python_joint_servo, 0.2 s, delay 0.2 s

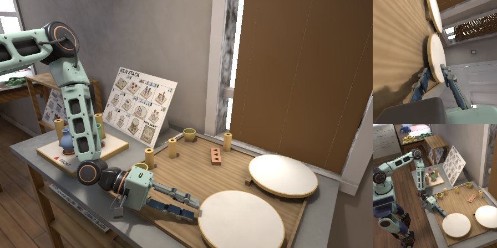R joints -21 80 -24 121 -116 56 118, 444 -276 55, 42 -85 -30, 14 -27 95, 37. Torso joints 427. Base. Camera 52 -542 539, 73 52 -44, 59 -81 2
arm.servo_j([-0.369, 1.399, -0.411, 2.109, -2.029, 0.982, 2.058])
arm.gripper.move(0.037)
torso.move(0.427)
base.move(0.000, 0.000, 0.000)

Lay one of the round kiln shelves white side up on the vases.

arm.servo_j([-0.318, 1.438, -0.443, 2.038, -2.076, 0.956, 2.056])
